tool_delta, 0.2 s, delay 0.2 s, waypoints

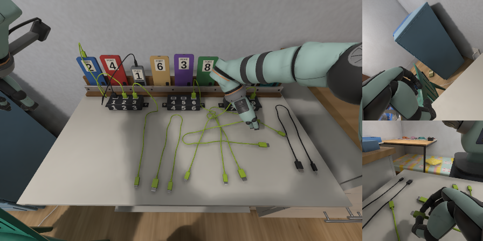R 255 393 313, 66 75 8, -3 14 -99, 2, tips 15 27 90, 16 47 92, 6 37 56. L -325 219 203, 1 100 0, 100 -1 0, 15, tips 14 -20 90, 14 -59 92, 5 -37 62. Base. Head 0 33. Camera 432, 0 77 63, 100 0 0

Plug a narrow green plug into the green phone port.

R512480454501489551498t502517490i503484488m500500498 L500500500500500500501t500500500i501499500m500500499 B501501500 E501498
